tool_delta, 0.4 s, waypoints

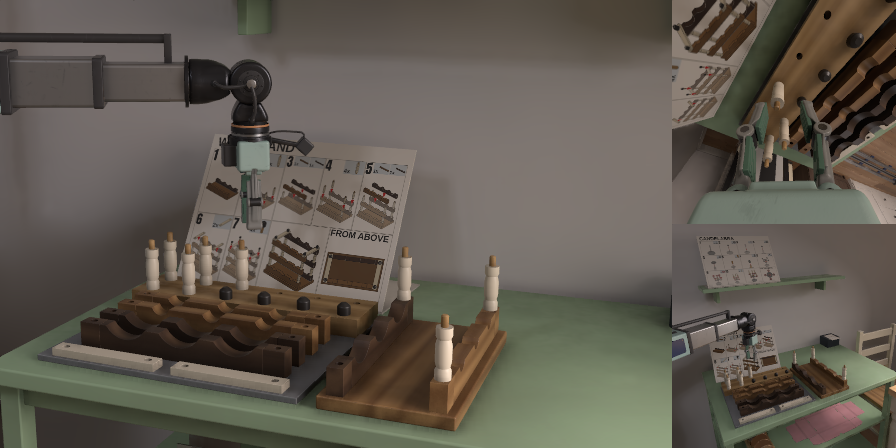R -138 369 1600, 1 100 0, 26 0 -97, 40. Camera 1336, 0 23 97, 100 -1 0

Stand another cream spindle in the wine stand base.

R485490513500500501500
